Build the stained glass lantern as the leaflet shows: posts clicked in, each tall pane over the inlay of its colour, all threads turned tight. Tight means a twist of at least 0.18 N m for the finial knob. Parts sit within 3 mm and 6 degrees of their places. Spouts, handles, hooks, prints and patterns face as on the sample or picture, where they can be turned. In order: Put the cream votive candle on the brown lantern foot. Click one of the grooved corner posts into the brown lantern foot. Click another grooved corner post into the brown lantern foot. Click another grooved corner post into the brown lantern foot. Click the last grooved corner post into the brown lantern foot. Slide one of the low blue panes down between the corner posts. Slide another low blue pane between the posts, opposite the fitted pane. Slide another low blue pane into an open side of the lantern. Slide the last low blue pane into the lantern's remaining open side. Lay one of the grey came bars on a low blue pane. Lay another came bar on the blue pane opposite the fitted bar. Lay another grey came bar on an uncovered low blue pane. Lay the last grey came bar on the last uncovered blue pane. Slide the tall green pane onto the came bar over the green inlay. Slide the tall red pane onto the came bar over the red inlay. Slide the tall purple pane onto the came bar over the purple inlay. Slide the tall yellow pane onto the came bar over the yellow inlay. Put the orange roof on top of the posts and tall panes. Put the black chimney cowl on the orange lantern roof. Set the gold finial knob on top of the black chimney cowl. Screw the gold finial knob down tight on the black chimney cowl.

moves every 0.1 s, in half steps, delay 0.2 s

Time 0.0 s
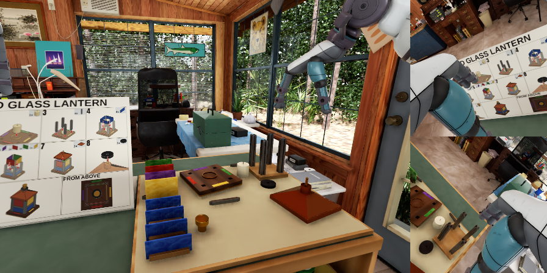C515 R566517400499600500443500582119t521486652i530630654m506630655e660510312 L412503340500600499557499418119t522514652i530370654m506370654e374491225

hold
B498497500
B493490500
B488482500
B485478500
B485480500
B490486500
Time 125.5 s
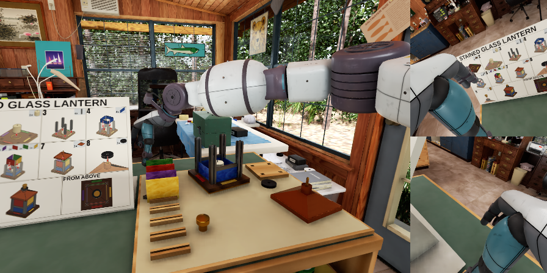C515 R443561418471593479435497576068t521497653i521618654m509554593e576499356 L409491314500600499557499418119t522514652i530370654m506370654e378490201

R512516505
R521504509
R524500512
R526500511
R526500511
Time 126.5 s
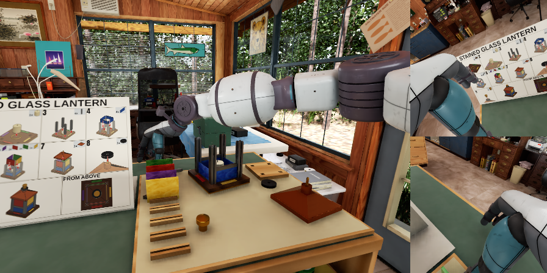C515 R451569422470593479435496576068t521497653i521618654m509554593e582503356 L409491314500600499557499418119t522514652i530370654m506370654e378490201

R512486505
R500472500
R495478498
R497492499
hold
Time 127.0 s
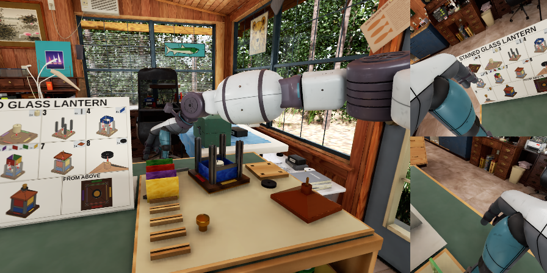C515 R455566424470593479435496576068t521497653i521618654m509554593e585502356 L409491315500600499557499418119t522514652i530370654m506370654e378490201

hold
R513478504t500503500i500498500e515502499
R528454506t500506500i500494500e528492497
R538444500503492501500
R537446489506484499500t500506501i500494501m500500499
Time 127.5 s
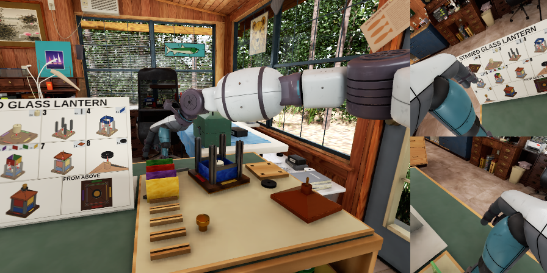C515 R455565424471593479435497576068t521497653i521618654m509554593e586502356 L409491315500600499557499418119t522514652i530370654m506370654e378490201

R534458478508476498500t500501500i500499500m500500501
R523464470511468499500m500500501
R522472464512466498500
R523474454511466499500
R526476446511466499500m500500499
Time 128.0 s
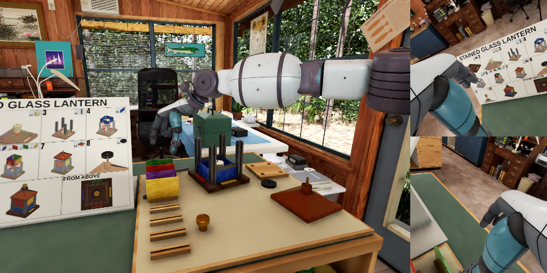C515 R465550420474595481423492563058t522504653i521612655m509554593e596500355 L409491314500600499557499418119t522514652i530370654m506370654e378490201

R524480442512466501500
R521484437510466502500
R519486433511466503500
R516490431511466503500
R511492431509466504500
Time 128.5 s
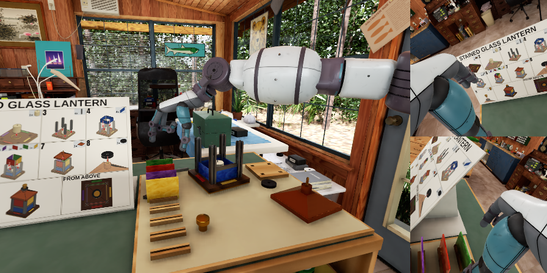C515 R471545407479597486409486538059t522503653i521612655m509554593e606501353 L409491314500600499557499418119t522514652i530370654m506370654e378490201

R505496432507466505500e520520499
R501498432507466505500e511522499
R493502436510466506500e505520502
R486504439508466507500
R480508445506466508500
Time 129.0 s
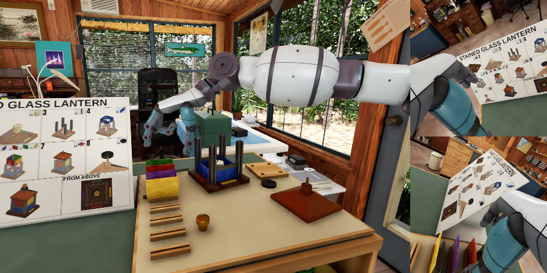C515 R474542389479597490402480506059t522503653i521612655m509554593e614504351 L409491314500600499557499418119t522514652i530370654m506370654e378490201

R472506451507466510500
R469514458507466510500
R464516465507466510500
R461518473505466509500
R460522480505466509500
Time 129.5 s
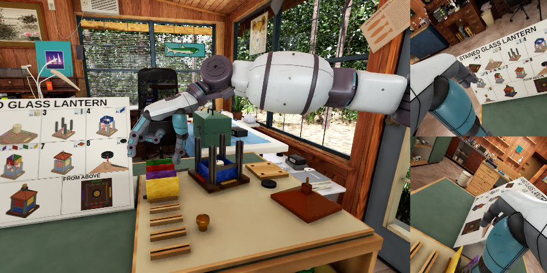C515 R468544373474596492408473470059t522503653i521612655m509554593e610510353 L409491314500600499557499418119t522514652i530370654m506370654e378490202

R461522486504470512500
R463522490503474510500
R465524493503484505500
R469524496
R483514498
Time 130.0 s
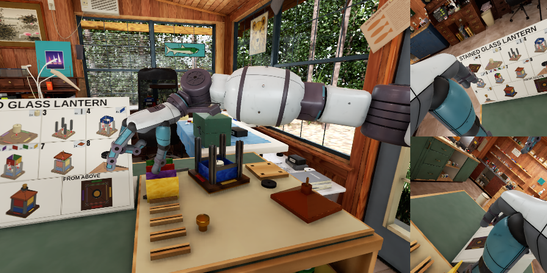C515 R458548368468594488423467446059t522503653i521612655m509554593e597517356 L409491314500600499557499418119t522514652i530370654m506370654e378490202

R495502498
hold
hold
R495514498
R487526498499500498500
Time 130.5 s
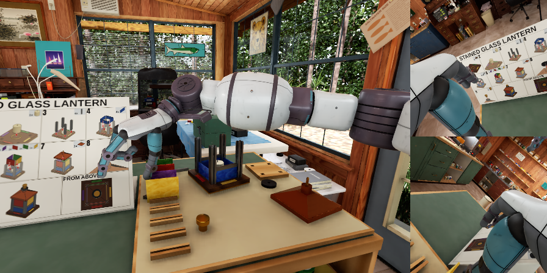C515 R453552367468594488426467442059t522503653i521612655m509554593e592518357 L409491314500600499557499418119t522514652i530370654m506370654e378490202

R485534497
R485536497501500497500
R487536496
R486530494
R487522496
